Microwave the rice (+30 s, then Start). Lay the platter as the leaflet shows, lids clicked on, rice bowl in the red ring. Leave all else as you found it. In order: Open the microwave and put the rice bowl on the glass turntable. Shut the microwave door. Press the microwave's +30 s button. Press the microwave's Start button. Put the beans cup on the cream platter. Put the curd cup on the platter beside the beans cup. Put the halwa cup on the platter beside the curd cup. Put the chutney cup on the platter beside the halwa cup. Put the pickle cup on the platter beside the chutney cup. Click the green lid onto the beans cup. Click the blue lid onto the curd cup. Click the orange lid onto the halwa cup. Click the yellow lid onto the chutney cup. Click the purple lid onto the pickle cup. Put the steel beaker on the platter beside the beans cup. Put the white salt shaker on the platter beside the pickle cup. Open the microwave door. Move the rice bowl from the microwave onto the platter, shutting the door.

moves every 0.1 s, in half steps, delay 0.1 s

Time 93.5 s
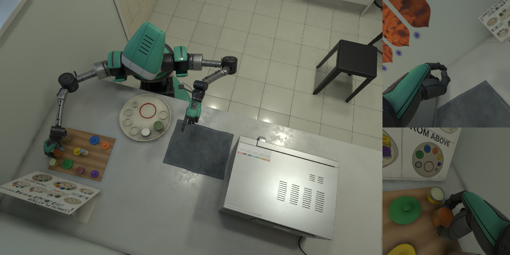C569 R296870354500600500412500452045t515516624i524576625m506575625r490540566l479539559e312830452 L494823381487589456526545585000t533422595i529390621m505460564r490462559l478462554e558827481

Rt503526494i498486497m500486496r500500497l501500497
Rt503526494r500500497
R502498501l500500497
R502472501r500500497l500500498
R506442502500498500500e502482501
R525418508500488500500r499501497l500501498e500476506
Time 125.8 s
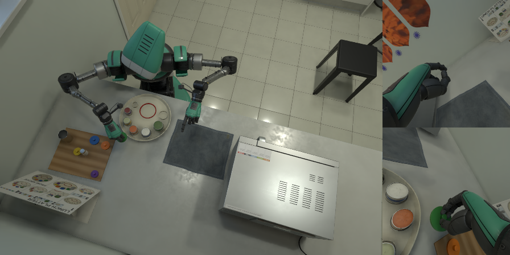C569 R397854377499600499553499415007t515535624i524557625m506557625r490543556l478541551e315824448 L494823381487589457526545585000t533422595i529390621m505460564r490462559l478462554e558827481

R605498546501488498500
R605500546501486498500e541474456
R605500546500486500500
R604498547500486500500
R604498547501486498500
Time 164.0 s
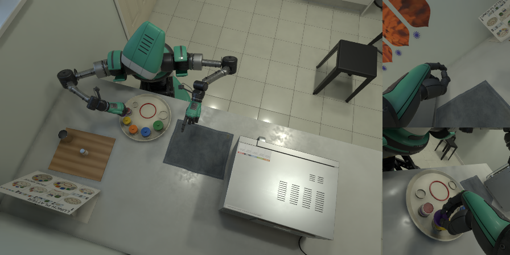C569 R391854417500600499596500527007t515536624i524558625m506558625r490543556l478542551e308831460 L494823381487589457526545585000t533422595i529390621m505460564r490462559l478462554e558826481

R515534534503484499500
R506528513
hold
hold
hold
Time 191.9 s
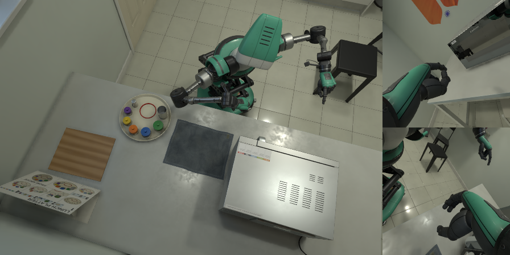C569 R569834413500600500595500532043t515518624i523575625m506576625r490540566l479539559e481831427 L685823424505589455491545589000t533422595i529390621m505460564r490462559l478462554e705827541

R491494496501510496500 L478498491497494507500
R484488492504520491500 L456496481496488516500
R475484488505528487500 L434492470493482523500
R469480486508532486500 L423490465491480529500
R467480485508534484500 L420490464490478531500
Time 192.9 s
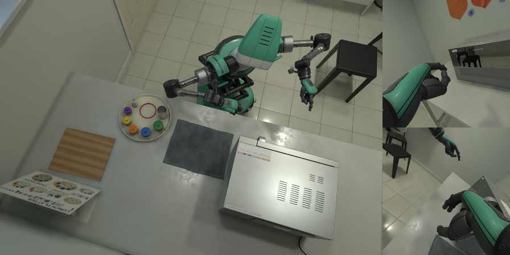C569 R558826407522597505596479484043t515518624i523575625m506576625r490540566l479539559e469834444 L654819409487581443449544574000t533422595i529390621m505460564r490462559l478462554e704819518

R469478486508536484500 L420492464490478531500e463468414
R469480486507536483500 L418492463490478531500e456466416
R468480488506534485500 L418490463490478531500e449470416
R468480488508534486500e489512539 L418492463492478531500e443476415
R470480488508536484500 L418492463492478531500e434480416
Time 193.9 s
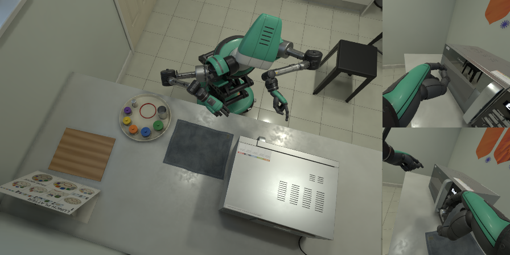C569 R544816399549587494558463428043t515518624i523575625m506576625r490540566l479539559e463838466 L611815389475558423409513539000t533422595i529390621m505460564r490462559l478462554e676807476

R470480488506534485500 L434494472493482523500
R472480489506536485500 L452494481493488517500
R472480489507536483500 L476496490496494509500
R472480489508536484500
R472480489508536486500
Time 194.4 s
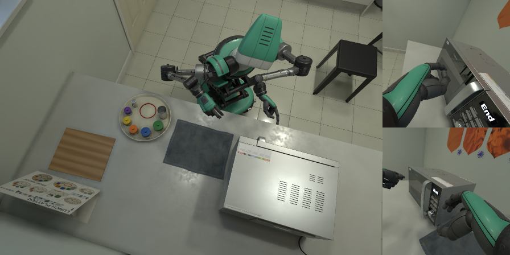C569 R537811395557580483527462411043t515518624i523575625m506576625r490540566l479539559e462837475 L599813383477550417404500527000t533422595i529390621m505460564r490462559l478462554e660807466

R474480490508536486500
R474480490506534485500
R474480490506534485500e502488518
R478482491505528487500
R483488493504522491500
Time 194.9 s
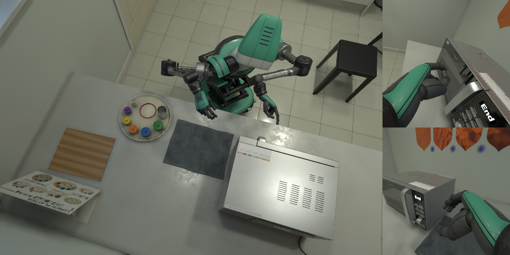C569 R530805391560574470493467406043t515518624i523575625m506576625r490540566l479539559e463834481 L599813383476550417404500528000t533422595i529390621m505460564r490462559l478462554e660807466

R491494496
R497498501501504498500
R499498502
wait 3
R502500501 L500498500
hold
L500498500
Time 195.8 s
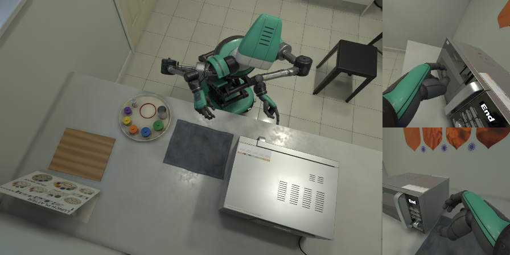C569 R529804391560573467486469406043t515518624i523575625m506576625r490540566l479539559e463833482 L599813383476550417404500528000t533422595i529390621m505460564r490462559l478462554e660807466

hold
R500500500
hold
Lt500502502m500500501
Lt499516516i498501501m500502511r500502504l501501501
Lt494543529i495503502m500489541r500504524l502506512
Lt489569529i493504503m499459558r498475557l500494541
Lt486573514m499435548r497444558l495460553
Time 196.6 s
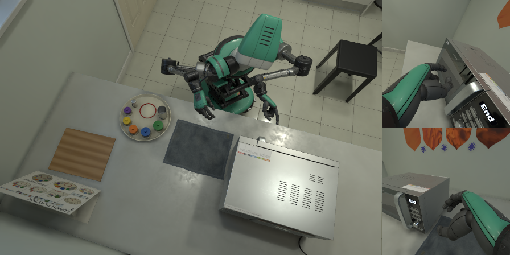C569 R529804391560573467486469406043t515518624i523575625m506576625r490540566l479539559e463833482 L599813383476550417404500528005t531446616i526391623m505460589r491467572l479467561e660807466

Lt487553501i497502501m499443523r497429537l492430535
Lt491528495r499455510l496442511
Lm500488499r500480499l497467494
Lr500491499l500489495
Lr500493499l499494497
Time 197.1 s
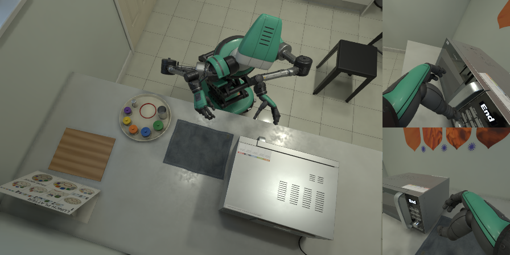C569 R529804391560573467486469406043t515518624i523575625m506576625r490540566l479539559e463833482 L599813383476550417404500528096t515511623i521394624m504395626r487399622l473400604e660807466

Lt500501500
Ri500501500
Rt500492501i500511500m500505500r500500501
Rt500474499i500528496m500518499r499503517l501497507
Rt500458491i498540490m499537493r496528543l499508531
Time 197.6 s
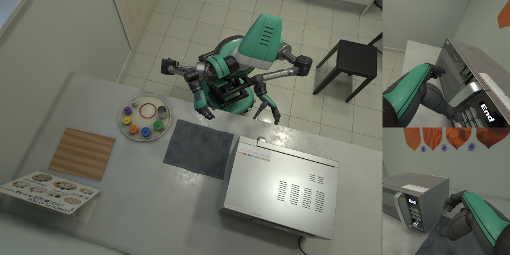C569 R529804391560573467486469406051t515514625i523581626m506578625r490540567l479539559e463833482 L599813383476550417404500528096t515513623i521394624m504394625r487393622l472396602e660807466

Rt499456483i498543482m498543487r494568544l494544545
Rt499469483m498537484r498580524l489581522
Rt500484488i499515490r500560501l492575498
Rr503532490l496543482
Rr501514492l501513489
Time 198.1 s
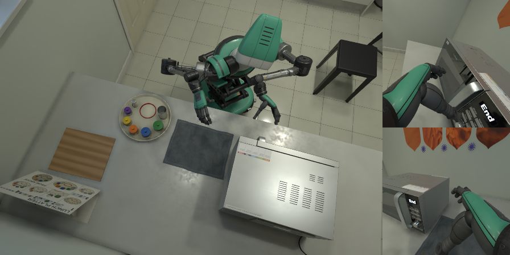C569 R529804391560573467486469406096t514464608i521629607m504629609r487620611l469616594e463833482 L599813383476550417404500528096t515513623i521394624m504394625r487393622l472396602e660807466

Rl500507492 L500502496t500497501i500508501m500504500r500503500l500502501
Rl500504495 L494512478t500491501i500513501m500509500r500509500l501506503e488504493
Rl499503497 L487526456t500489501i500515501m500512500r500512500l501508504e475504488
L483534444499498502500t500489500i500513500m500512500r500511500e467494491
L483536440t500488500i500511500m500512500r500511500l500505502e465498491
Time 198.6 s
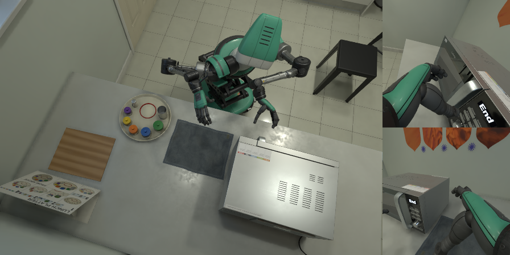C569 R529804391560573467486469406096t515464607i521630607m504630608r487631604l469625584e463832483 L597817377476551417404500527082t515503624i521408625m504404625r487403622l472402605e657808464

L483536440t500487500i500505500m500512500r500511500l500506503e461510485
L485534440t500493500i500504500m500505500r500510500l500509503e461526478
L486532447498500499500t500495500m500505500r500505500l500509502e466530478
L487526456t500496500i500504500m500501500r500502500e470528484
L492516476t501486499i499508499m500504499
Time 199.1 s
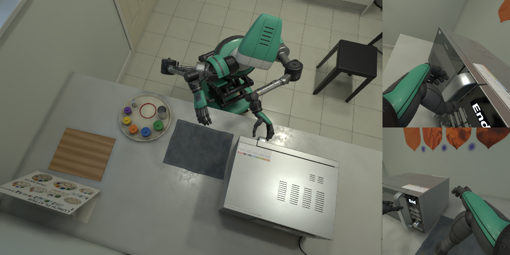C569 R529804391560573467486469406096t515464607i521630607m504630608r487631604l469625583e463832482 L593826362477550417404500527059t515490624i521418625m504416625r488416622l473414609e648811460

Lt500496500i500502500m500501500
Lt500502500i500498500
hold
Rt500503503i500497503m500497503r500497503l501498503 Lt500497500i500504500m500503500r500503500l500504500
Rt500504503i500498502m500499501 Lt500489500i500511500m500509500r500509500l500509500
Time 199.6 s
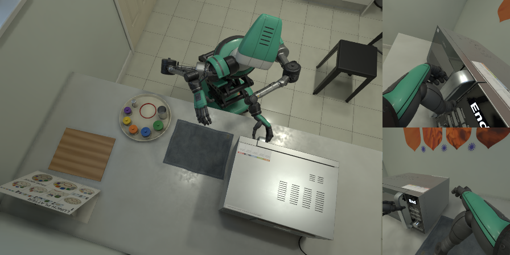C569 R529804391560573467486469406096t515464607i521630607m504630608r487630604l469625583e463833482 L593827360477550416404500527054t515487624i521419625m504418625r488417622l472415609e645813459

Rt500512508i500493504m500496502r500497503 Lt500488500i500512500m500512500r500512500l500512500
Rt500502500i500498501m500499500 Lt500490500i500512500m500512500r500512500l500512500
Rt500508505i500494504m500496502 Lt500491500i500512500m500512500r500513500l500512500
Rt500495497i500503499m500501500 Lt500497500i500511500m500512500r500513500l500512500
Rt500503502i500499501m500499501 Lt500494498i500504499m500502499r500506500l500505500
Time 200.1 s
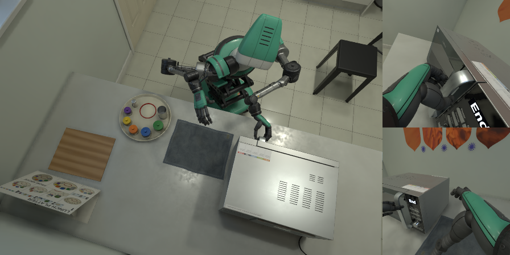C569 R529804391560573467486469406096t515472612i521624612m504626611r487627607l470623586e463833482 L593827360477550416404500527027t515475625i521434626m504432626r487434622l472432609e645813459

Rt500495497i500503498m500501500 Lt502476492i499510496m500504497
Rt500497498 Lt504460483i499516493m500507496r500498500
Lt505459482i499519492m500510496r500503499
R506500500500498500500 L502498505t505460481i499522491m500513495r501509497l500501500
R529504498501490496500 L507498516499504502500t504461482m500514495r501509497l500502500
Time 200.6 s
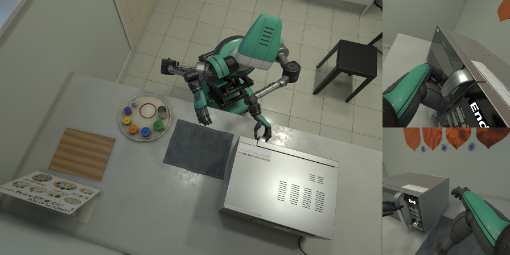C569 R528804391560573467486469406096t515468610i521626610m504627611r487627607l470623586e463833482 L592827360477550416404500527024t516472624i522436625m504432625r487435622l472436609e645813459

R555512496503480493500 L514498529499510502500
R579516497502470490500 L524498548499514502500
R592518495503466488500 L534498561499518502500
R595520492503464486500 L545498571499524502500e608502543
R594522490503464486500 L556498582500530500500e624504562
